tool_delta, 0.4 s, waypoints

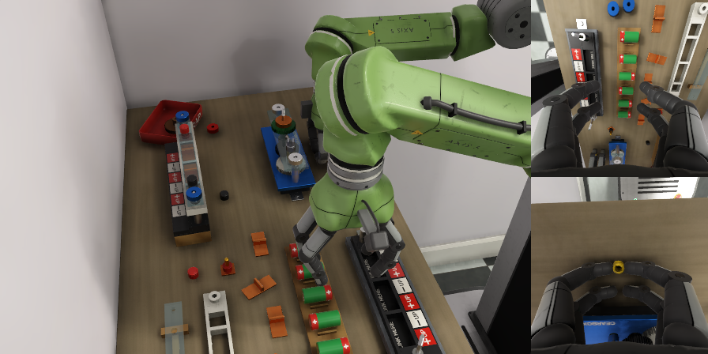R 102 685 846, 0 100 0, 17 0 -99, 10, tips 18 -14 131, 18 12 131, -18 11 131, -18 -11 131. L 86 533 441, 0 100 0, -99 0 -17, 55, tips 18 36 146, 18 -36 146, -18 -36 147, -18 36 146. Base. Camera 683, -2 66 75, 100 3 0

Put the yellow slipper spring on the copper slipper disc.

R500500501500500500499t500501499i500498499m500496499r500504499 L500500500500500500501t500500500m500500500 B500500500
